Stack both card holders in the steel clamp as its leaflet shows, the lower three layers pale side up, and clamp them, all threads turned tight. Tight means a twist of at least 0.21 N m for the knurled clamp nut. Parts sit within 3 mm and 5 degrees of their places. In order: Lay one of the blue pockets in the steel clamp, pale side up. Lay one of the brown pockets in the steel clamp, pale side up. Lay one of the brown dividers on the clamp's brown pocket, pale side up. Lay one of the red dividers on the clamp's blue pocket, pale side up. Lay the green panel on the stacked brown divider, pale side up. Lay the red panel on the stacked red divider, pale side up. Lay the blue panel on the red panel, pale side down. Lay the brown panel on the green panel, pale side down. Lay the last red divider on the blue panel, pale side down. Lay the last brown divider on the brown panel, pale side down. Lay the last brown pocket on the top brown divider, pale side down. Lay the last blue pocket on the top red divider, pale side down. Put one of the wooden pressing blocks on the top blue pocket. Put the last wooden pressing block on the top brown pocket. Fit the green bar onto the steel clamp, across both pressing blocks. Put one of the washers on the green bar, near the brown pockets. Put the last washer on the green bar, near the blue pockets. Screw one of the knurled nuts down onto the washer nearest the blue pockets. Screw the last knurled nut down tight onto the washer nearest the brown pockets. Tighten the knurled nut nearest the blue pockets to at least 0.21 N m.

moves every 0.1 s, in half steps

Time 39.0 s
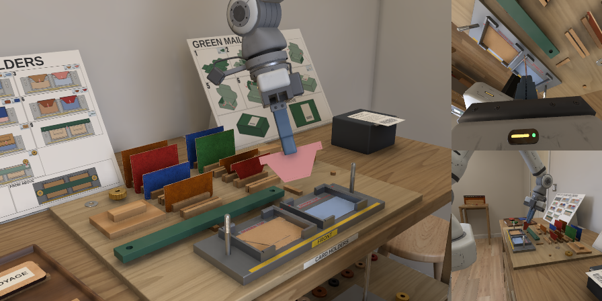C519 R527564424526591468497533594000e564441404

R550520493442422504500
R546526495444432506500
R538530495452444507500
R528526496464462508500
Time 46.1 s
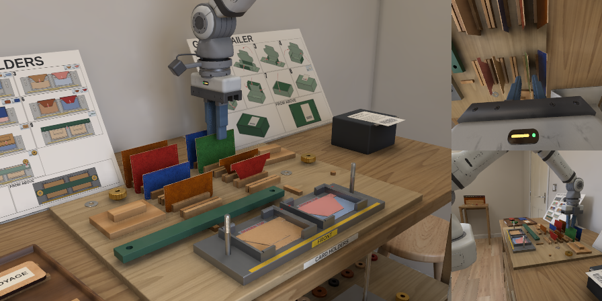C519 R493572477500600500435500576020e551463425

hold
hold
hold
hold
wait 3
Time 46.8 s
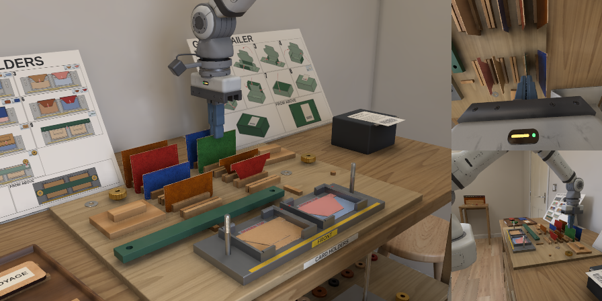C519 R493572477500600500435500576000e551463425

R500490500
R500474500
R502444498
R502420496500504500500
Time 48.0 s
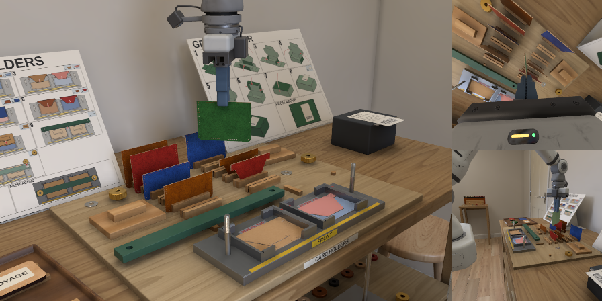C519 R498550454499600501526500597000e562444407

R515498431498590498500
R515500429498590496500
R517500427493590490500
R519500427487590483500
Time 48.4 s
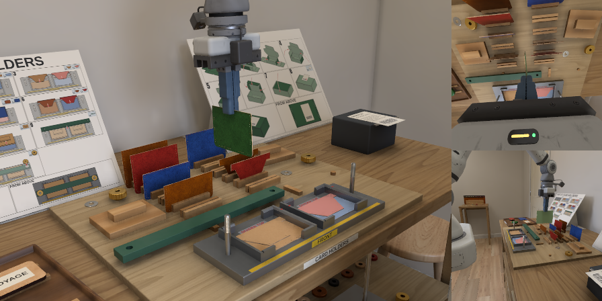C519 R502550439504600496581499559000e565440400

R519502425482590473500
R521506422482590465500
R521516422483588457500
R521526422485586453500
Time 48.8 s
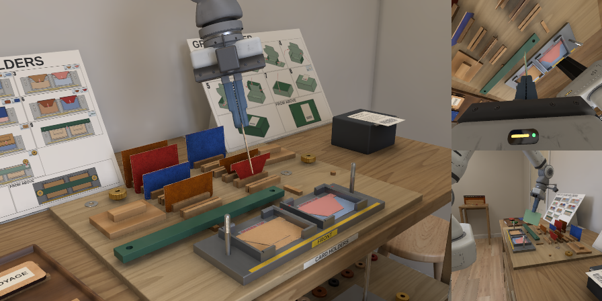C519 R506553422522594475597477498000e560442399

R521536422490584447500
R521540424494578442500
R517542433498568446500
R514542445501556452500
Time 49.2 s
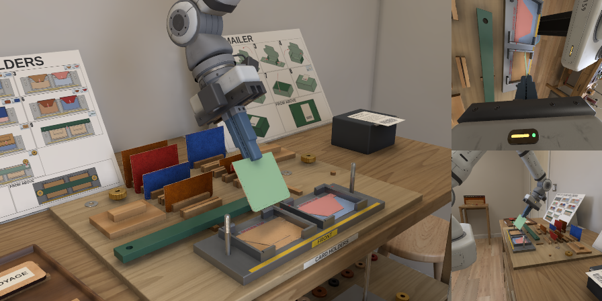C519 R510561407539580455566442453000e550450402

R511534461500538466500
R506526476500522478500
R503516488
R502508496500502498500
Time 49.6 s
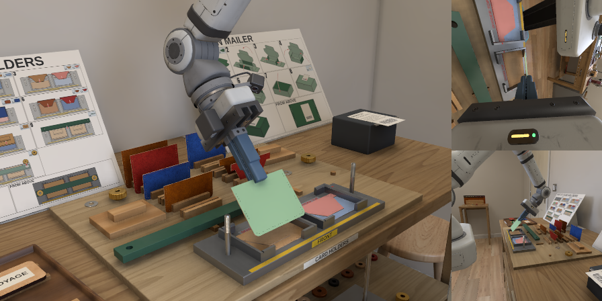C519 R511567402543575449549433444000e544455403

hold
hold
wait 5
R500502500
R502508498
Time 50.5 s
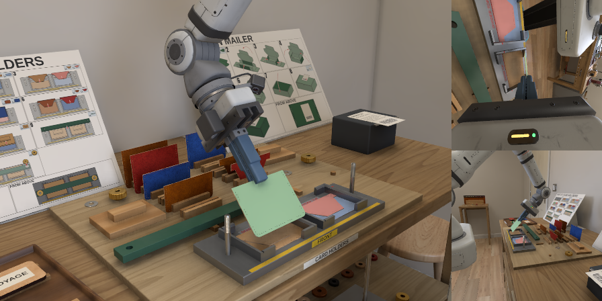C519 R512567402543575449550433444000e544455404

R504516494
R505522492
R506522494
R506520494
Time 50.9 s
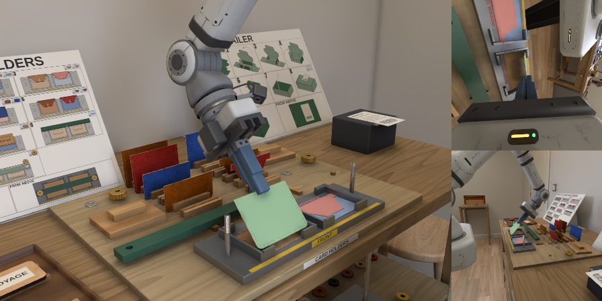C519 R512571401543575449550433444000e543457404

R504512496
R502506498
hold
R500500500500500500522
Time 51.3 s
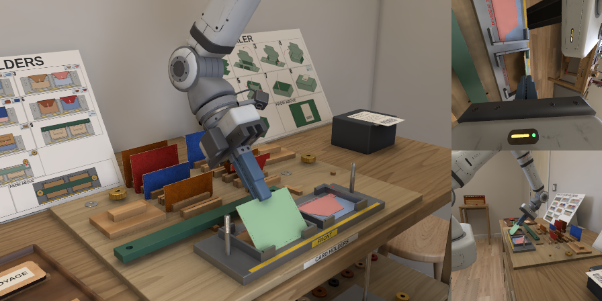C519 R513573400543575449550433444000e542458404

hold
hold
hold
hold
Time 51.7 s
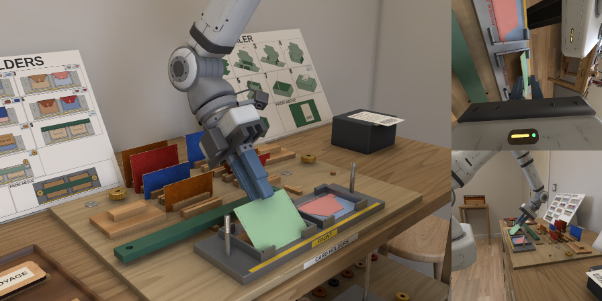C519 R513573400543575449550433444020e542458404

hold
R500502500
R496508504
R493516509
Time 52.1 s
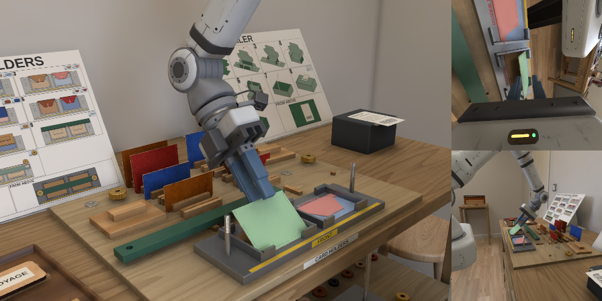C519 R513574400543575449550433444022e541459404

R491526513
R489534513
R491532509
R496524506
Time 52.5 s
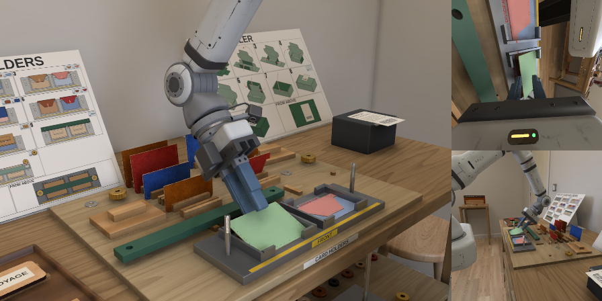C519 R510580403543574449549433444022e538464407

R498512504
R496504504
R496500504
R496498504
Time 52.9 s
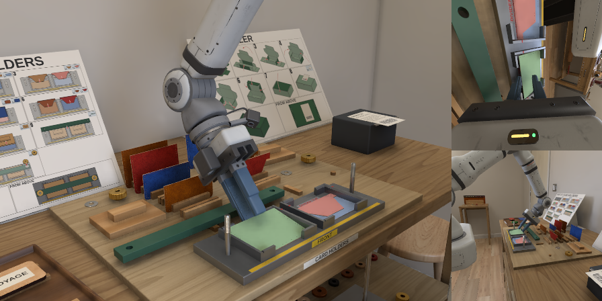C519 R510582404543575449550433444022e537465408

hold
R496500504
R494500506
R494498506
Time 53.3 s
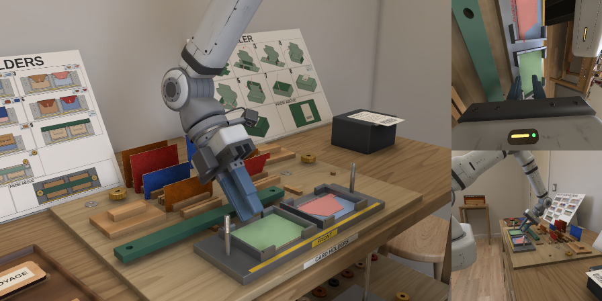C519 R509582405543575449550433444022e536466408

R496496504
hold
R500500500
hold
R500498500
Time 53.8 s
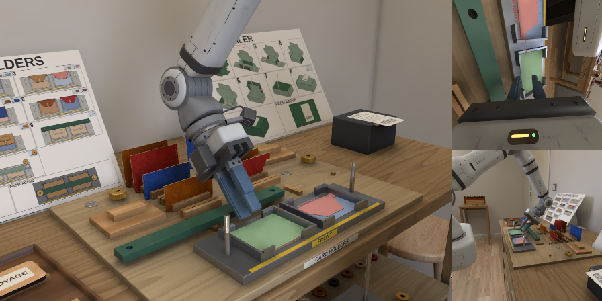C519 R508581405543575449550433444022e536466408

R500482500
R496462504502500502500
R481436521509500507500
R461420545517500513500
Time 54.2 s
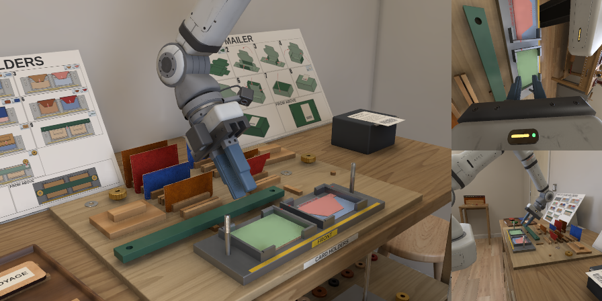C519 R505571409540578453552438441022e540461407

R435436571528500522500
R416466592536500530500
R407490603540500533500
R405500607541500535500
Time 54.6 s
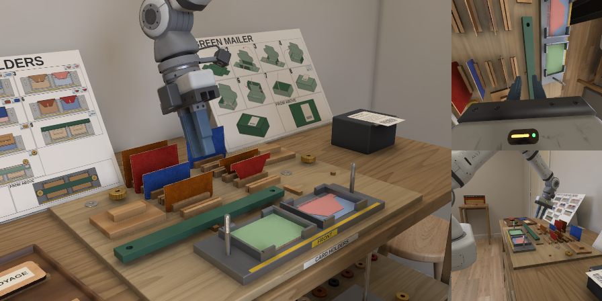C519 R487564428521595476562468429022e544457406

R405504605538500533500
R407504603534500530500
R418504588526500524500
R437502570517500517500
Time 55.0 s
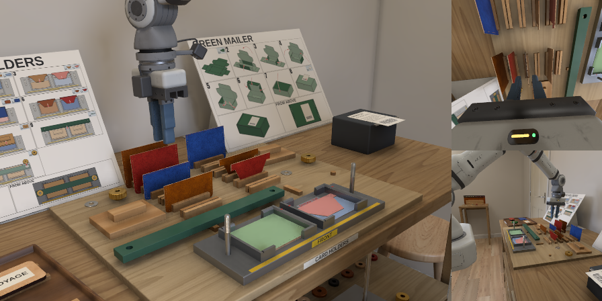C519 R469564448501600497566497425022e541462410

R461502545
R479502521504500504500
R492502507
hold
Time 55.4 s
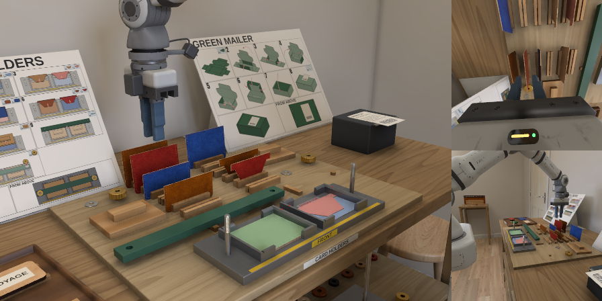C519 R464565453499600500566500425022e538466412

hold
hold
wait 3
R500506500
R502516498
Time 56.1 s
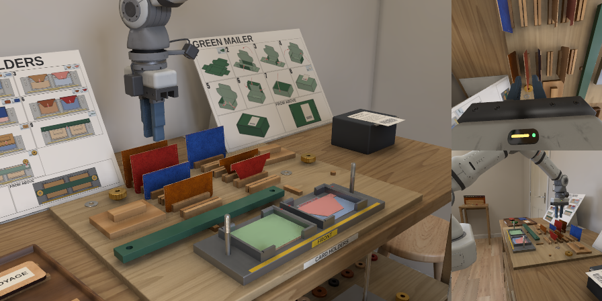C519 R464565453499600500566501425022e538466412

R502528496
R502534494
R502528496
R502516498
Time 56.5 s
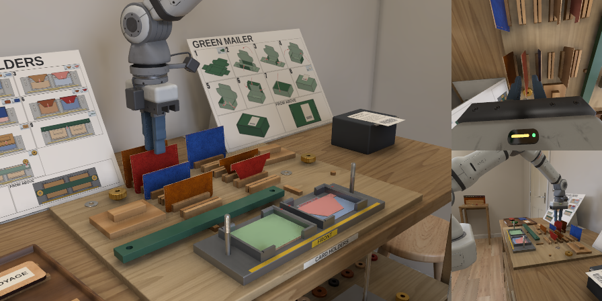C519 R465572452499600500566500425022e537468412

hold
hold
R500500500500500500478
hold
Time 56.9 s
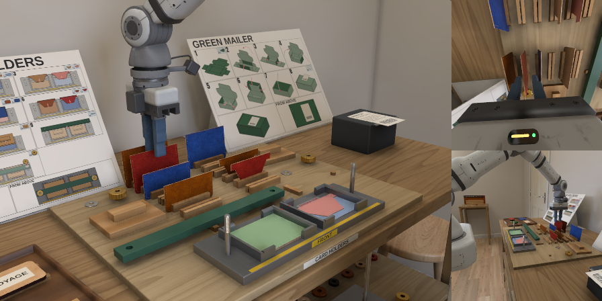C519 R465572452499600500566500425021e537469412

hold
hold
hold
hold
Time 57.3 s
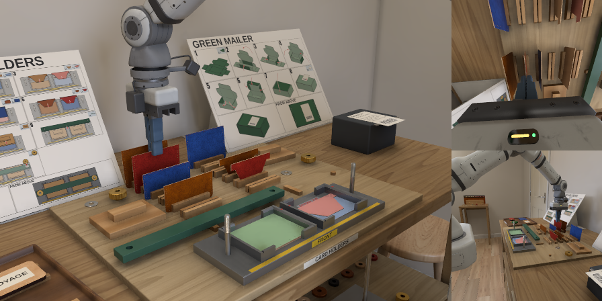C519 R465572452499600500566500425000e537469412

hold
hold
R502488500
R502472500
R502444500
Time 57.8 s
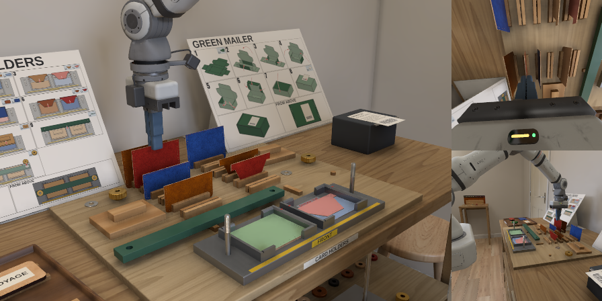C519 R465568452499600500566500425000e538467412

R502420498500496498500
R512414495500484498500
R525428490500468500500
R543452485500446500500
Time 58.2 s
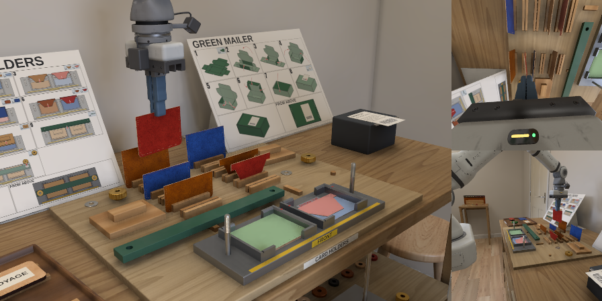C519 R469552450499600500578501437000e543459409

R557476478500426498500
R564492476500416498500
R566498475500412500500
R568498475500410500500
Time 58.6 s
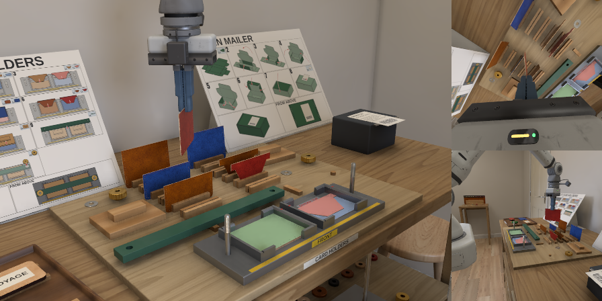C519 R483550445499600500600501496000e553449404

R568498473500410498500
R568500473498410498500
R568500475496410496500
R570500473490410495500
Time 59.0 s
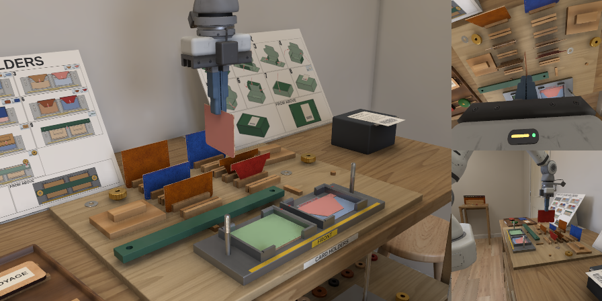C519 R498550440501600498581500559000e562441400

R570500471481410489500
R572502469471410486500
R574506467461410487500
R574516467453412489500
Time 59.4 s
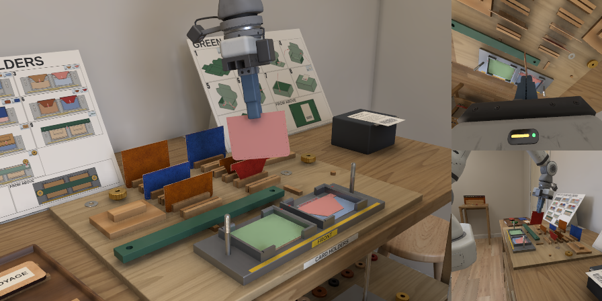C519 R514551433516597480527515595000e566439401

R574526467449414491500
R574538469444416498500
R572542469442422502500
R564544472444434506500
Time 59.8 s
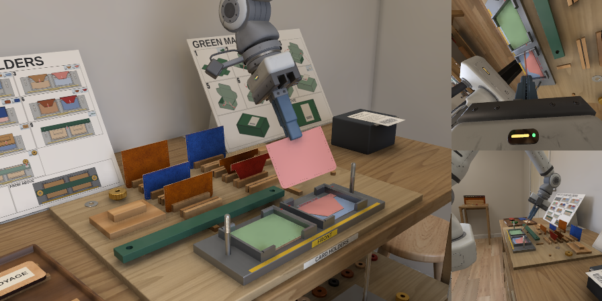C519 R529559426536584458471552580000e562445408

R555542476450446507500
R539534483464462508500
R523526490478478505500
R510516495490490503500
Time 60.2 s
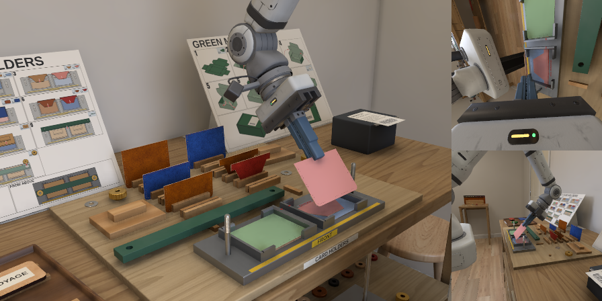C519 R537566423543574449452567556000e557451415

R502508500498496500500
hold
hold
hold
R500500500
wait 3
